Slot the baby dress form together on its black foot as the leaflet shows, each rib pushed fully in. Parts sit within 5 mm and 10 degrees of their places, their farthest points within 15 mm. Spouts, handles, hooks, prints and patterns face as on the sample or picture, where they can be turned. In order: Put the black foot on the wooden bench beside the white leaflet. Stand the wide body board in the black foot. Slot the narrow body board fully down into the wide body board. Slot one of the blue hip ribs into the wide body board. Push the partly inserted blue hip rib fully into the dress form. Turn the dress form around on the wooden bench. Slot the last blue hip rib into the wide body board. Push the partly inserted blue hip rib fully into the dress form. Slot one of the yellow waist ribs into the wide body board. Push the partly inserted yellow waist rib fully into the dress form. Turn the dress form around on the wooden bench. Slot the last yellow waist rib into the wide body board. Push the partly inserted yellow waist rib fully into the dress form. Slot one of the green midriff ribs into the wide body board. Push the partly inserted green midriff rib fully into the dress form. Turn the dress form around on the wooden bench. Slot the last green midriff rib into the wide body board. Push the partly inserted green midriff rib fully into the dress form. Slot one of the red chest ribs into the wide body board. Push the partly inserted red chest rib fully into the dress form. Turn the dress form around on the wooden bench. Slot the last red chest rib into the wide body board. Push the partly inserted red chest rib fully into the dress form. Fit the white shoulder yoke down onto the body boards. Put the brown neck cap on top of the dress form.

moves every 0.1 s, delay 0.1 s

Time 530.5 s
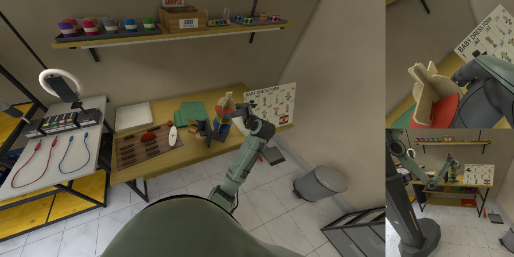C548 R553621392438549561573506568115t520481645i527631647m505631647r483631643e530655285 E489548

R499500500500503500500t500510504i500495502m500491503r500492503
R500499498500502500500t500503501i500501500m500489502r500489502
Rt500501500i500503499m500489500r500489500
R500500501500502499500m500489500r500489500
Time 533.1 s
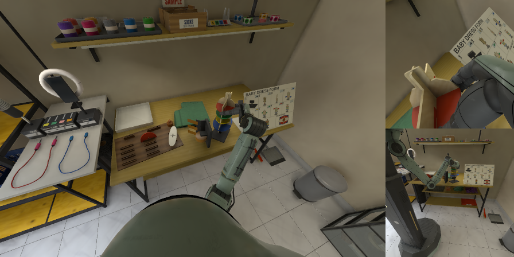C548 R554621394446551567580507560090t516499650i527607652m505609650r484608645e528655286 E489548

Ri500499501
hold
R501499499
R504496495
R508493490t501502501i499498500
R510491487i499498500
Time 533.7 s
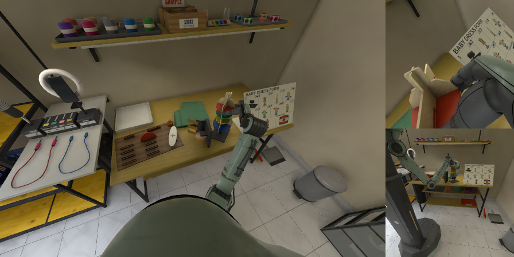C548 R555620393446551567580507559089t517499650i527606653m505609650r484608645e529654285 E489548

R510490487t500501500
R510490487
R510490488t500498500i501505499m500502500r500502500
R509490488t501495499i501509499m500505500r500506500
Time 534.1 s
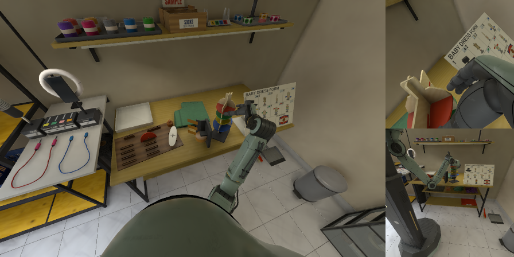C548 R560616387446551567580507559087t517501651i527605653m505609650r484608645e533653285 E489548

R509491488t502495499i500510498m500508500r500509500
R506495493t502496498i500507498r500508500
Ri500504499r500505500
R500500500t501498499
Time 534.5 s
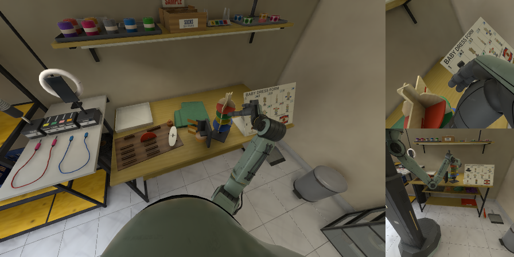C548 R563613384446551567580507559101t519496649i527616650m505617650r484617645e535653284 E489548

Rm500501500
Ri500501500
R500496500e500496500
R500489500e500490500
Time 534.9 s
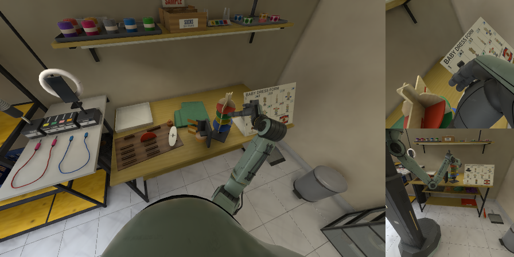C548 R563613383446551567580507559104t519494649i527618650m505618650r484618646e535652284 E489548

R500482500e500483500
R500477500e501479501
R500474500e502477503
R499477500e501479502
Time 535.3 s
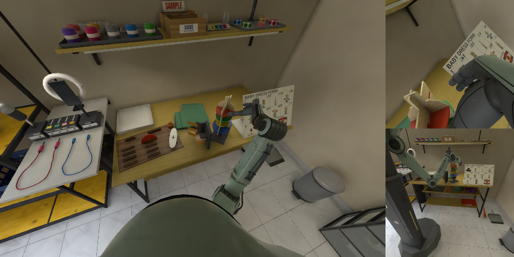C548 R563611384446551567580507559104t519494649i527618650m505618650r484618646e536651285 E489548

R499480500e500480500
R500481500e499480499
R500480500e499480499
R500480500e499480500
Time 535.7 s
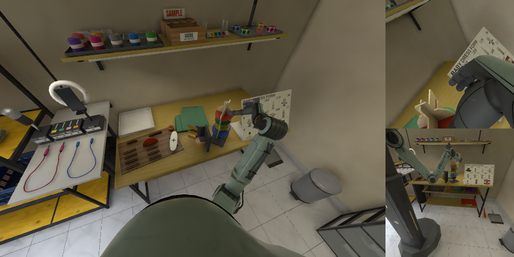C548 R563611384446551567580507559104t520494649i527618650m505618650r484618646e536651285 E489548

R500480500e499480500
R500479500e500479500
R500481500e499480499
R500486499e497483496
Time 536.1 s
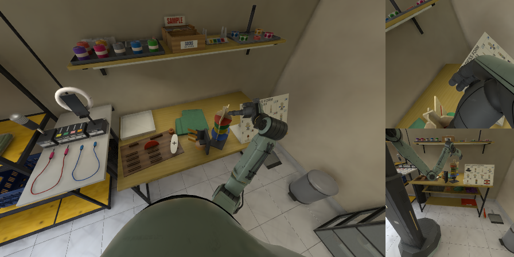C548 R563611384446551567580507559104t520494649i527618650m505618650r484618646e536651285 E489548

R500493499e497491497
R500498500
hold
hold
